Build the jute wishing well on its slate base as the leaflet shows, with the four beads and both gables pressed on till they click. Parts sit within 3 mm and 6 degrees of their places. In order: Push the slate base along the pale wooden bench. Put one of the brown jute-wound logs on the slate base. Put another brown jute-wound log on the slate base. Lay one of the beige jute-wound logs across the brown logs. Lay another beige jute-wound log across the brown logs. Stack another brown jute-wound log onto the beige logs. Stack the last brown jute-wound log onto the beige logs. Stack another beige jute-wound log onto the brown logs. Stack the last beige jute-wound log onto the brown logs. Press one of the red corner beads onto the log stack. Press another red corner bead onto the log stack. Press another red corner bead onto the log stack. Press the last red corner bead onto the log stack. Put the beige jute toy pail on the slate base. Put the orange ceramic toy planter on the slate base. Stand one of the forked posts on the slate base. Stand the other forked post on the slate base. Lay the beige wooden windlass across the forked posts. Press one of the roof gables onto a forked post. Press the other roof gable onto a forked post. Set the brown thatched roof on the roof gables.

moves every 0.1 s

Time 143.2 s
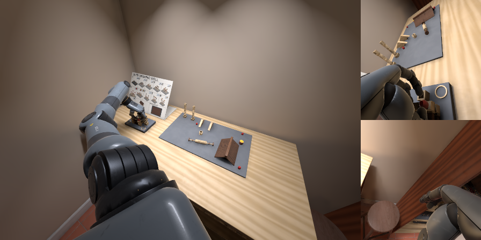C539 R636567229499600500587501550096t517487622i529606623m506607625r482607621e589563141 L428631412497600503400497500010t517472607i526436608m506456575r487460567e424573330 E560539

L508479495e486492489
L516479490500499500500
L531487482500497500500
L545497474499496499500
L553502470499496499500e480508469
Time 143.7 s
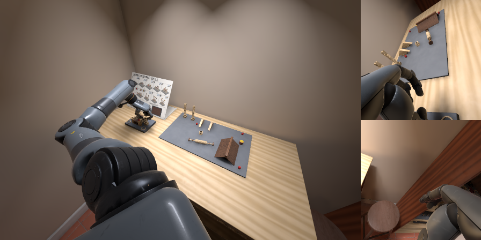C539 R636566229499600500587501550096t517487622i529606623m506607625r482607621e590563141 L441624405497600502400497497010t517472607i526436608m506456575r487460567e414573319 E560539

L555503470500495499500e484505473
L555504470500495499500
L556504469500496499500e496517483
L557504470500496498500e499518487
L557503471500495498500e500510492
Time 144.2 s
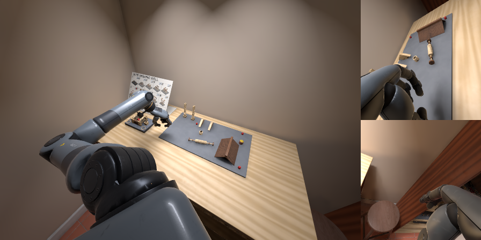C539 R636566229499600500587501550096t517487622i529606623m506607625r482607621e590563141 L474626386498600502401498487010t517472607i526435608m506456575r487460567e409578308 E560539

L556503471499495499500
L556503470499496499500
L556504470500496499500
L556504470500496499500
L556503470500496499500
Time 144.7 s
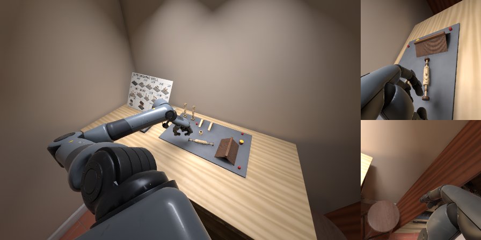C539 R636567229499600500587501550096t517487622i529606623m506607625r482607621e589563141 L504628369498600501402498479010t517472607i526435608m506456575r487460567e411580310 E560539

L557503470500495499500
L556503470500495499500
L556503470500495499500
L556504471500495499500
L556504471500496499500
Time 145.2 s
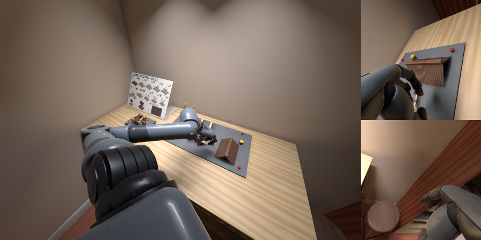C539 R636567229499600500587501550096t517487622i529606623m506607625r482607621e589563141 L532630354498600500404499471010t517472607i526435608m506456575r487460567e423584324 E560539

L555503471500496499500
L556503471500495499500
L557504470500495498500
L555504471500495499500
L550506473500496499500
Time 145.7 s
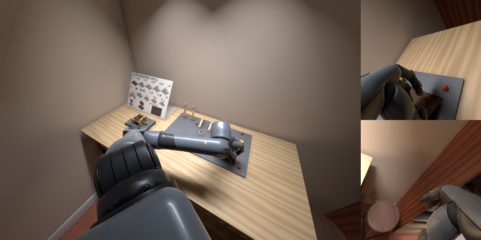C539 R636567229499600500587501550096t517487622i529606623m506607625r482607621e589563141 L565632336500600500408500462010t517472607i526435608m506456575r487460567e449596335 E560539

L543508477500497499500
L527513485
L512516493500499499500
R499499501 L502512499
hold
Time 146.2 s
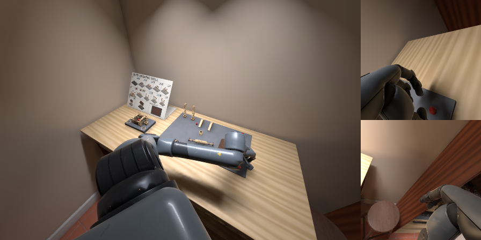C539 R636567229499600500587501550096t517487622i529606623m506607625r482607621e589563141 L575637331501600500409500459010t517472607i526435608m506456575r487460567e463604333 E560539

L499501501500500500500
L500500500
R500500499 L501501500t500502500i500497500
L500507500
L499514501
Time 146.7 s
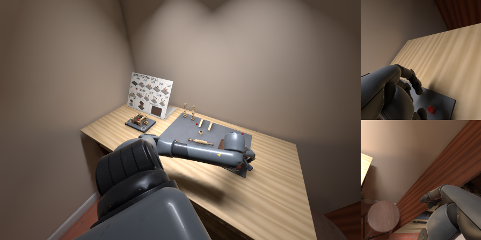C539 R636567229499600500587501550096t517487622i529606623m506607625r482607621e589563141 L575640331500600500409500459013t517474607i526433608m506456575r487460567e463604333 E560539

L499519501
L499519500
L499517500
L500512500
L500506500
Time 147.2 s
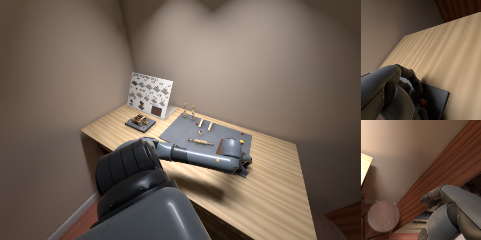C539 R636566229499600500587501550096t517487622i529606623m506607625r482607621e589563141 L574648331500600500409500459013t517474607i526433608m506456575r487460567e462606331 E560539

hold
hold
L500500500
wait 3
L499500501
hold
L500500500
hold
Lt500495500i500504500
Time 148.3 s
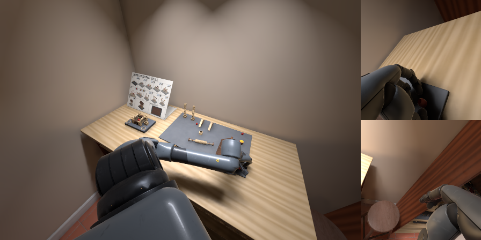C539 R636566229499600500587501550096t517487622i529606623m506607625r482607621e589563141 L574648331501600500409501459013t517474607i526433608m506456575r487460567e461606330 E560539

hold
Li500504500
Li500504500
Li500504500
Lt500499500i500504500
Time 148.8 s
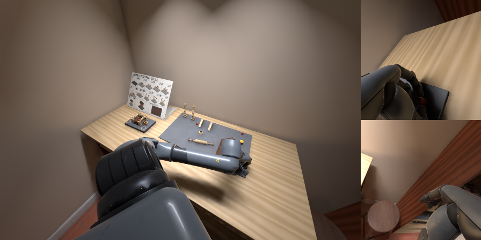C539 R636566229499600500587501550096t517487622i529606623m506607625r482607621e589563141 L574648331501600500409501459005t517469607i525439608m506456575r487460567e461606330 E560539

Lt500498500i500504500
L500496500t500497500i500504500
L500487500t500501500i500500501
L498475502t500499499i500501499m500500499
L495462504t501497498i500503498m500500497r500500497
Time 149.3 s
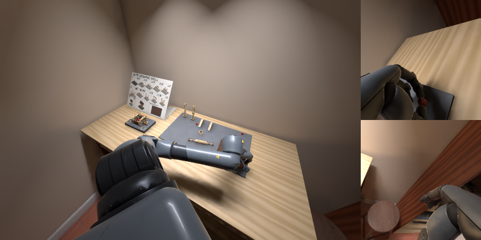C539 R636567229499600500587501550096t517487622i529606623m506607625r482607621e589563141 L574641332501600500409501459003t517469607i525442609m506456574r487460567e461605332 E560539

L483461511500499500500t501495498i500505497
L466471523500497500500m500500497r500500497
R499500501 L453484533500496500500t501495498i500505498m500500497r500500497
L447492536500497500500m500500497r500500497
L445497537500497501500t501495499m500500497r500500497
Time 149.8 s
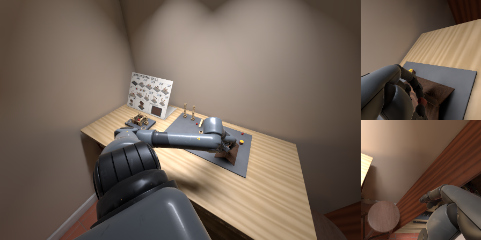C539 R636567229499600500587501550096t517487622i529606623m506607625r482607621e590563141 L552629347501600500411501455001t517467607i525443608m506456569r487460561e443594333 E560539

L445498536500496501500m500500497r500500497
R501500499 L447498535500496500500
L447498536500496500500m500500497r500499497
L446498537500496501500
L445498536500496501500t501495498m500500497
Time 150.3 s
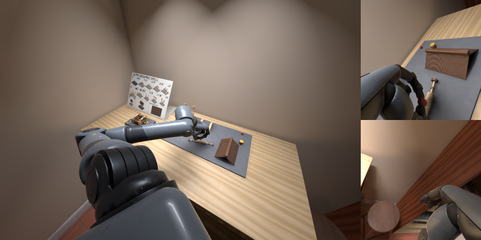C539 R636567229499600500587501550096t517487622i529606623m506607625r482607621e590563141 L523628367501600500414501449001t517467607i525443608m506456565r487459557e420584321 E560539

L445498536500496501500m500499498r500499499
L446498536500496501500
L446497536500496501500
L446497536500496501500
L446498536500496501500
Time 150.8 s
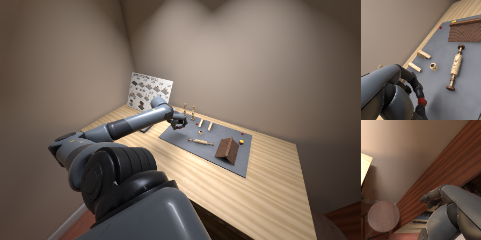C539 R636567229499600500587501550096t517487622i529606623m506607625r482607621e589563141 L494627387501600500418501443002t517467607i525443608m506455564r487458557e411580310 E560539

L444498536500495500500
L445498536500495500500
L445497536500496501500
L447497535501496501500
L447498535501496501500
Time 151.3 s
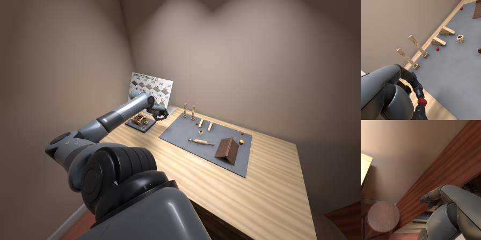C539 R636567229499600500587501550096t517487622i529606623m506607625r482607621e589563141 L464626407501600500423501436002t517467607i525443608m506455564r487458557e410579310 E560539

L446498536500496500500
L446497536500496500500
L449498534500496501500
L452500531500496501500e514490525
L465506522
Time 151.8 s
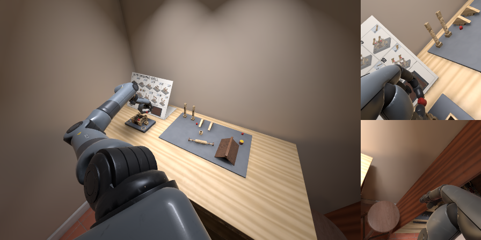C539 R636566229499600500587501550096t517487622i529606623m506607625r482607621e590563141 L437625425501600500427501431002t517467607i525443608m506455564r487458557e417576321 E560539

R500500499 L482514511
L494514504
L498508500
hold
hold
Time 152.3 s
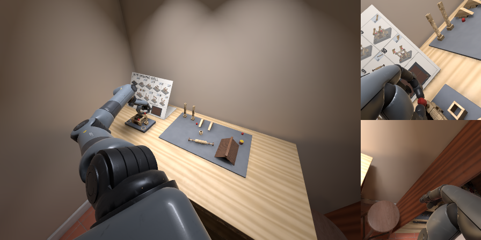C539 R636566229499600500587501550096t517487622i529606623m506607625r482607621e589563141 L434630427501600500428501431002t517467607i525443608m506455564r487458557e419577324 E560539

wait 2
L500501500
L499502499
L499503499
L500503499
L500503500
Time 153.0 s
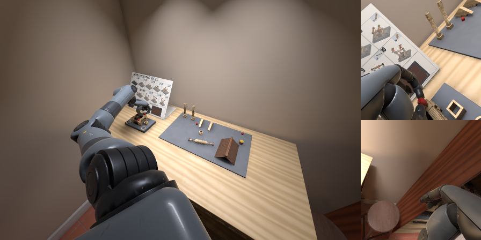C539 R636566229499600500587501550096t517487622i529606623m506607625r482607621e589563141 L434631427501600500428501431002t517467607i525443608m506455564r487458557e419578324 E560539

L500503500
L500502500
hold
hold
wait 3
L500500499
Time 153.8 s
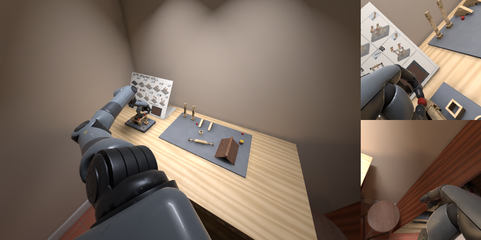C539 R636566229499600500587501550096t517487622i529606623m506607625r482607621e589563141 L434632427501600500428501431002t517467607i525443608m506455564r487458557e420578324 E560539

hold
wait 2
L500501500
L500502500
hold
hold
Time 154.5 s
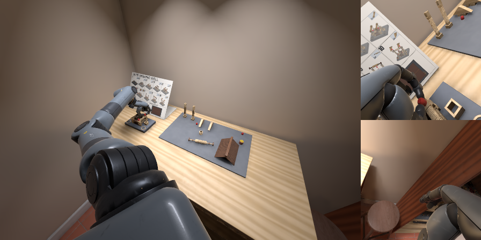C539 R636566229499600500587501550096t517487622i529606623m506607625r482607621e589563141 L434633426501600500428501431002t517467607i525443608m506455564r487458557e420578324 E560539

hold
L500502500
L500504500
L499505500
L499506500
hold
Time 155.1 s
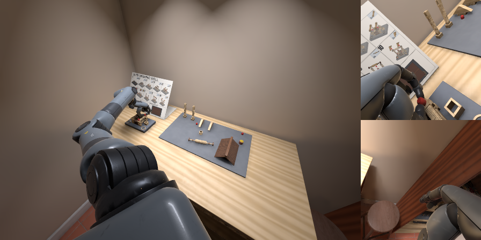C539 R636566229499600500587501550096t517487622i529606623m506607625r482607621e589563141 L434633427501600500428501431002t517467606i525443608m506455564r487458557e420579324 E560539

L500504499
L500501500
L500498500
L500497500
L500496500
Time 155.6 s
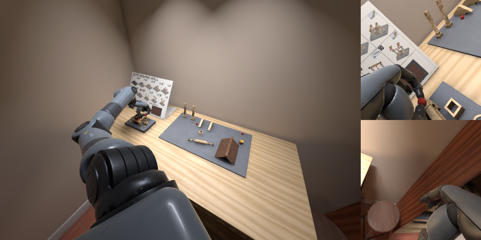C539 R636566229499600500587501550096t517487622i529606623m506607625r482607621e589563141 L434633426501600500428501431002t517467607i525443608m506455564r487458557e420578323 E560539

hold
Lt502495498i499506497r500499500
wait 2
Lt501497499i500503498
Lt499500500i500499500r500501500
Lt500501500
L500499499t500502500i500498500
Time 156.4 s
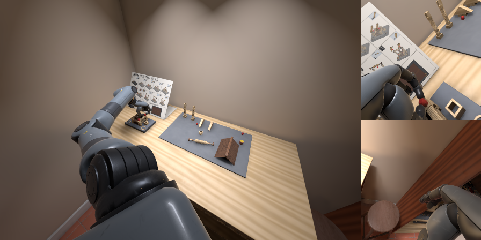C539 R636566229499600500587501550096t517487622i529606623m506607625r482607621e590563141 L434632426501600500428501431003t517468608i525442609m506455564r486457557e420578323 E560539

Lt500502500i500498500
Lt500503500i500497500
Lt500504500i500494500m500501504r500501504
Lm500500506r500502506
Lm500500506r500501507
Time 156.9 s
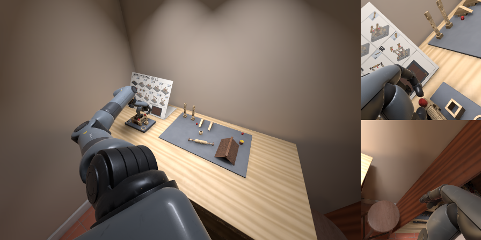C539 R636566229499600500587501550096t517487622i529606623m506607625r482607621e589563141 L434632426501600500428501431010t517472607i525436609m506456567r487459560e420578323 E560539

Lm500500506r500501506
Lm500501505r500500504
Lm500501504
Lr500500501
hold
Lm500500501
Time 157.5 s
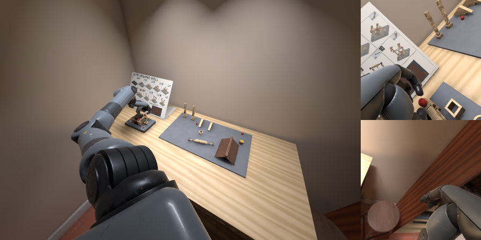C539 R636566229499600500587501550096t517487622i529606623m506607625r482607621e589563141 L434632426501600500428501431011t517473607i526435609m506456574r487460566e420578323 E560539

L500496500
L500489500
L504481500500499501500
L513475499501498501500
L527476497502496503500
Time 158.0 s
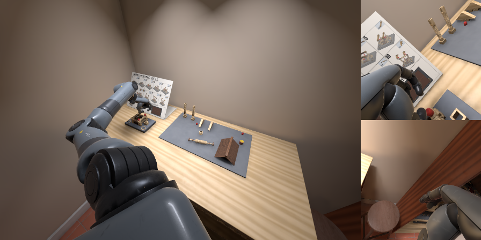C539 R636566229499600500587501550096t517487622i529606623m506607625r482607621e590563141 L438624426499600501429500429011t517473607i526435609m506456575r487460566e418576322 E560539

L545482496503494505500e489489490
L559487495504493507500e493488496
L564489495505492507500
L565489495505492507500
L565489495505492507500
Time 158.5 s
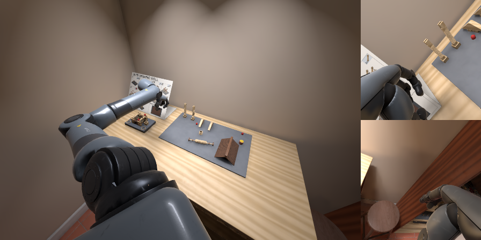C539 R636566229499600500587501550096t517487622i529606623m506607625r482607621e589563141 L466617423487599507439497421011t517473607i526435609m506456575r487460566e416570322 E560539

L566489495505492506500
L566489496505491506500
R500500501 L565489496505491506500e530475531
L563490495505492506500
L556491496504493506500
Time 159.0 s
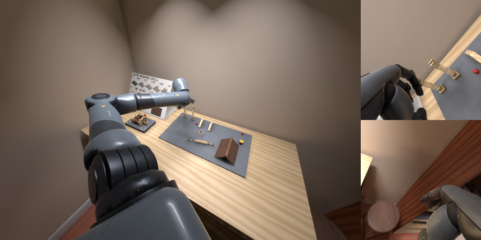C539 R636567229499600500587501550096t517487622i529606623m506607625r482607621e589563141 L504611420471595513454498411011t517473607i526435609m506456575r487460566e430559337 E560539

L543493498503494504500
L532496499503495503500e527497515
Re501502502 L529499498502496503500e525526513
L532510498502496503500e530547512
L533531498502496503500e535550509
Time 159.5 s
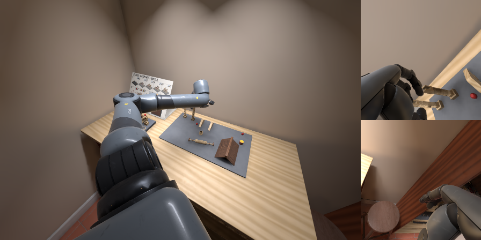C539 R636566229499600500587500550096t517487622i529606623m506607625r482607621e590563142 L522612419463592514463499407011t517473607i526435609m506456575r487460566e448563346 E560539

R501501499 L529548497502497503500e531542504
L516552497
L504546498
L498535499
L498522500
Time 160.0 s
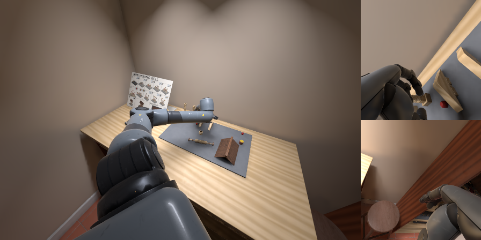C539 R636566229499600500587501550096t517487622i529606623m506607625r482607621e590563142 L528635419461591515465500406011t517473607i526435609m506456575r487460566e458579346 E560539

L499510500
hold
hold
hold
hold
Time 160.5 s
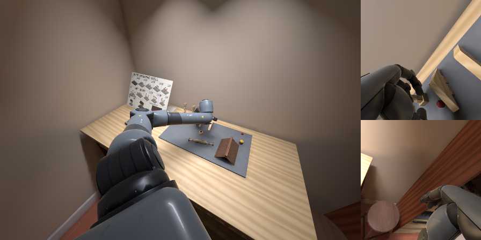C539 R636566229499600500587501550096t517487622i529606623m506607625r482607621e590563142 L528636419461591515464500407011t517473607i526435609m506456575r487460566e457580346 E560539

L499508500t500502500i500498500
R500500501 L498515501
L499519500i500498500
L500519500
L500517500t501500500
